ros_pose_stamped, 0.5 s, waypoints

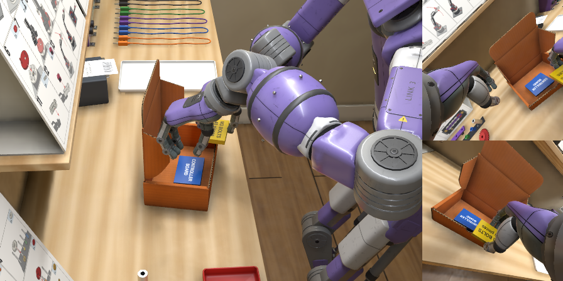R 369 23 109, 1 -1 -100, 100 -9 1, 42, tips 14 16 124, 20 73 125, 4 72 125, -13 71 121. L 422 216 203, 2 0 -100, -97 25 -2, 21, tips 15 -29 125, 21 -64 126, 4 -65 125, -13 -65 121. Base. Camera 384 1090 909, 0 -79 -62, -100 -2 4
right_pose: {position: {x: 0.3685, y: 0.0232, z: 0.1091}, orientation: {x: 0.737, y: 0.676, z: 0.001, w: 0.006}}
right_gripper: {position: 0.0419}
right_thumb: {thumb_x: 0.0143, thumb_y: 0.0156, thumb_z: 0.1243}
right_index: {index_x: 0.0205, index_y: 0.0728, index_z: 0.1250}
right_middle: {middle_x: 0.0044, middle_y: 0.0723, middle_z: 0.1253}
right_ring: {ring_x: -0.0129, ring_y: 0.0714, ring_z: 0.1213}
left_pose: {position: {x: 0.4218, y: 0.2165, z: 0.2029}, orientation: {x: -0.612, y: 0.791, z: -0.007, w: 0.005}}
left_gripper: {position: 0.0209}
left_thumb: {thumb_x: 0.0152, thumb_y: -0.0287, thumb_z: 0.1245}
left_index: {index_x: 0.0213, index_y: -0.0644, index_z: 0.1258}
left_middle: {middle_x: 0.0044, middle_y: -0.0649, middle_z: 0.1253}
left_ring: {ring_x: -0.0126, ring_y: -0.0654, ring_z: 0.1214}
base: {forward: 0.0000, left: 0.0000, turn_left: 0.000}

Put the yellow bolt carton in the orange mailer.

right_pose: {position: {x: 0.4301, y: 0.0751, z: 0.0582}, orientation: {x: 0.736, y: 0.677, z: 0.004, w: 0.005}}
right_gripper: {position: 0.0269}
right_thumb: {thumb_x: 0.0143, thumb_y: 0.0254, thumb_z: 0.1231}
right_index: {index_x: 0.0203, index_y: 0.0682, index_z: 0.1241}
right_middle: {middle_x: 0.0047, middle_y: 0.0694, middle_z: 0.1246}
right_ring: {ring_x: -0.0127, ring_y: 0.0696, ring_z: 0.1209}
left_pose: {position: {x: 0.4218, y: 0.2166, z: 0.2025}, orientation: {x: -0.612, y: 0.791, z: -0.007, w: 0.004}}
left_gripper: {position: 0.0213}
left_thumb: {thumb_x: 0.0153, thumb_y: -0.0292, thumb_z: 0.1249}
left_middle: {middle_x: 0.0042, middle_y: -0.0649, middle_z: 0.1262}
left_ring: {ring_x: -0.0127, ring_y: -0.0662, ring_z: 0.1214}
